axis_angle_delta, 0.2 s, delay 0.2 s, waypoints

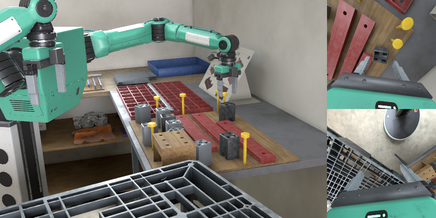R 328 -386 336, 0 0 -100, 0 100 0, 110. L 663 424 137, -1 0 -100, 63 78 -1, 70. Base. Camera 888 -1210 576, -29 91 -29, 96 29 -4

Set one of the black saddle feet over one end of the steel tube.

right position: -0.1 0.1 0.1; rotation: -0.33 -0.94 -0.05 0.1
left position: 0.2 -0.1 -1.3; rotation: -0.27 -0.93 0.25 0.2
base: 0.0 0.0 0.0
